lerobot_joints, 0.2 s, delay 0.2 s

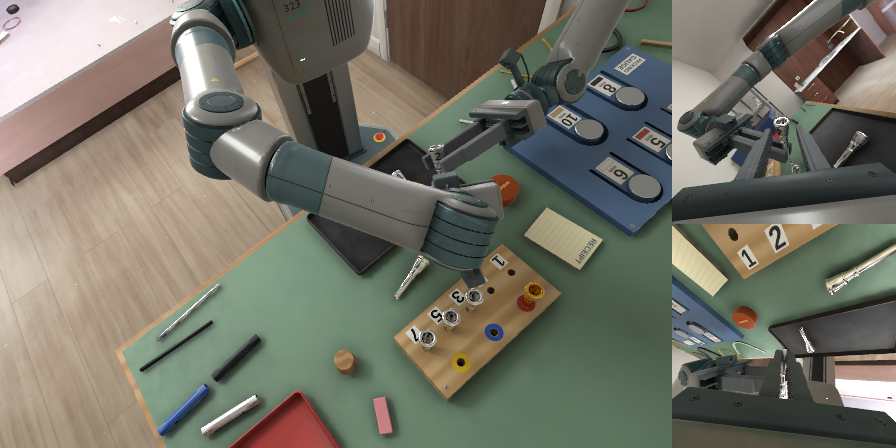R joints 106 11 -111 53 -24 101 -117, 618 -15 115, -60 37 -71, -42 -90 -11, 10. L joints 106 44 -122 111 -133 -30 4, 587 -3 141, 9 -100 -2, -78 -5 -62, 44. Torso joints 541. Camera 944 -270 735, -50 9 -86, 45 88 -17
{"right_j1.pos": 106.3, "right_j2.pos": 11.2, "right_j3.pos": -111.4, "right_j4.pos": 52.7, "right_j5.pos": -24.4, "right_j6.pos": 101.3, "right_j7.pos": -117.3, "right_grip.pos": 8, "left_j1.pos": 106.4, "left_j2.pos": 43.6, "left_j3.pos": -122.1, "left_j4.pos": 111.0, "left_j5.pos": -132.9, "left_j6.pos": -30.5, "left_j7.pos": 3.8, "left_grip.pos": 34, "t1.pos": 540.5}

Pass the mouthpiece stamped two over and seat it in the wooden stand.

{"right_j1.pos": 106.3, "right_j2.pos": 11.2, "right_j3.pos": -111.3, "right_j4.pos": 52.7, "right_j5.pos": -24.3, "right_j6.pos": 101.4, "right_j7.pos": -117.3, "right_grip.pos": 0, "left_j1.pos": 106.3, "left_j2.pos": 43.6, "left_j3.pos": -122.1, "left_j4.pos": 110.9, "left_j5.pos": -132.9, "left_j6.pos": -30.5, "left_j7.pos": 3.9, "left_grip.pos": 3, "t1.pos": 540.5}
